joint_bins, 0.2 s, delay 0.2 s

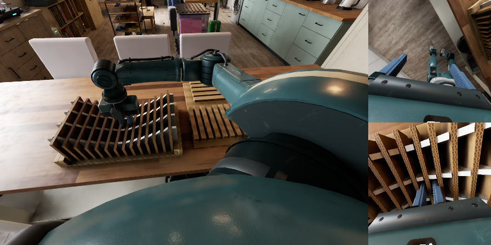R joints 74 38 -78 96 77 -93 96, 478 -162 53, 0 0 -100, -63 -77 0, 17. L joints 125 63 -91 123 121 -106 65, 318 243 295, 0 0 -100, 0 -100 0, 110. Torso joints 457. Base. Head -46 49. Camera 84 -56 468, 46 -47 -75, -72 -70 0

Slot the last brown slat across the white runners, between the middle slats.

132 128 131 130 132 122 129 39 128 128 128 128 128 128 128 255 128 128 128 128 128 128
